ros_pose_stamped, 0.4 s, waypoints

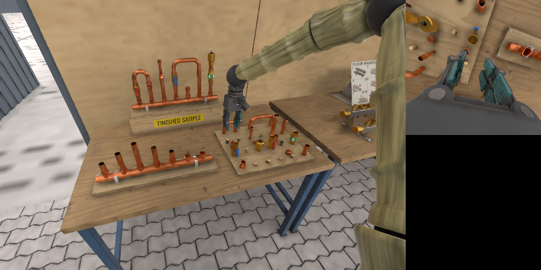R 815 -330 160, 0 1 -100, -3 100 1, 39. Base. Head -14 37. Camera 135 -22 649, 78 -19 -60, -24 -97 0
pose: {position: {x: 0.8148, y: -0.3297, z: 0.1603}, orientation: {x: -0.016, y: 1.000, z: 0.004, w: 0.000}}
gripper: {position: 0.0393}
base: {forward: 0.0000, left: 0.0000, turn_left: 0.000}
head: {pan: -0.243, tilt: 0.644}

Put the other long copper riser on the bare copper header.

pose: {position: {x: 0.8475, y: -0.4793, z: 0.1664}, orientation: {x: -0.016, y: 1.000, z: 0.000, w: 0.000}}
head: {pan: -0.242, tilt: 0.645}
